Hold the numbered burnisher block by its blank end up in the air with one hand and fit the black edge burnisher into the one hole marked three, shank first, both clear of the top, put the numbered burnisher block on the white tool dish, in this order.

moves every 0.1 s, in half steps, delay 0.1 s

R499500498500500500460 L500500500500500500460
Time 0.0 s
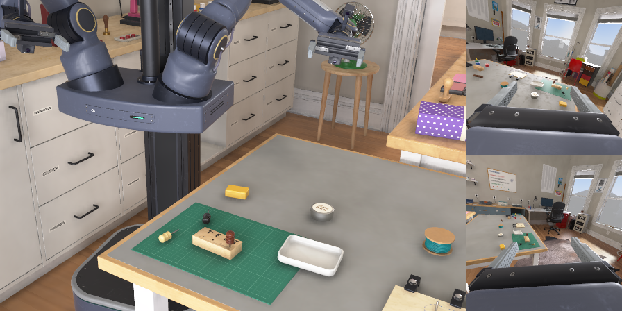C524 R391573556557507418421479443110e351500641 L562582577475507403404490524110e521541674

R501504492503500500460 L502500490502496499460
R504508479506500501460 L508502475503492495460
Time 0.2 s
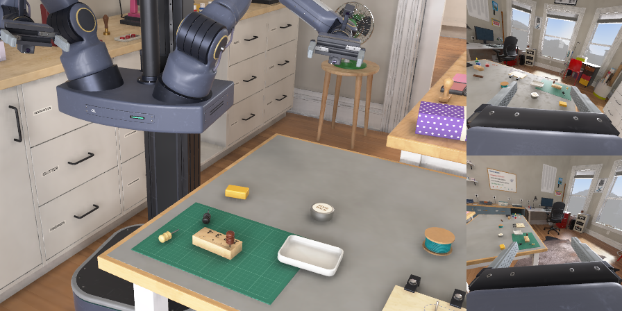C524 R391573556557507418421479443110e351500641 L563582577475507403403490524110e521541674

R512518457511502501500 L515506452508484491500
R520530432520504502500 L524512427513476484461
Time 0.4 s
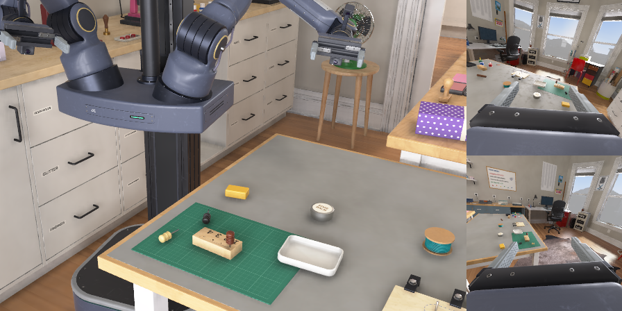C524 R392574553557509419421481442106e351500640 L564582574479509403402492520096e521541674

R528538416524506504460 L529516415517470483500
R534540408527506504460 L530516412521466481500
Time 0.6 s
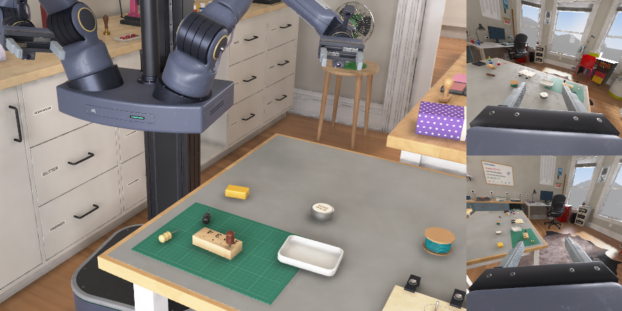C524 R394577546556516419420484442077e350501635 L567584566488515402401497511067e522539672

R543540409527508502466 L526510417522464480500
R548540410527510502500 L523502423522464480500
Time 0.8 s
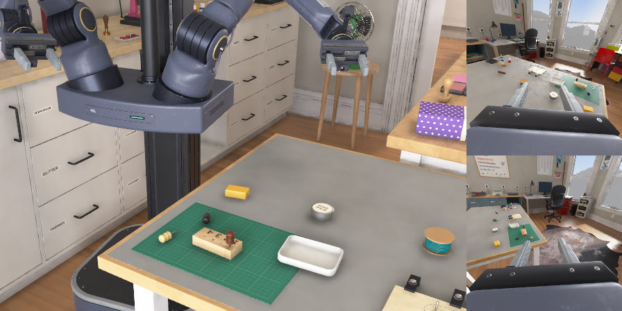C524 R398581536554524419419488442049e350503627 L570585557501522403400503499064e524537669

R554542413527512502500 L519490428521462481500
R557540418524512501500 L516476436519462482500
